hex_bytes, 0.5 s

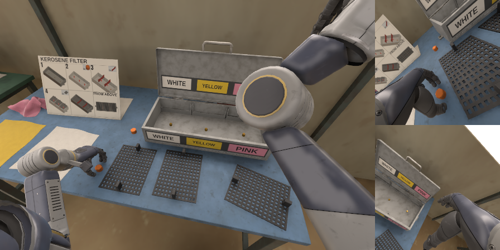R 306 127 389, 0 100 0, 17 0 98, 96, tips 15 -12 123, 21 106 124, 4 106 125, -13 107 122, -28 104 102. L -360 595 355, 0 100 0, -18 0 -98, 50, tips 15 -14 124, 24 -79 125, 7 -79 125, -10 -41 66, -22 -39 60. Base. Head 10 45. Camera 616, 0 71 70, 100 0 0

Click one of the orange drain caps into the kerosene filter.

8008008008008008000008008008008008008008008008008008008008008008008067FF8318008008009167FE7BC7FF7FF83C8007FF83C7FF800800800800800800800800800800800
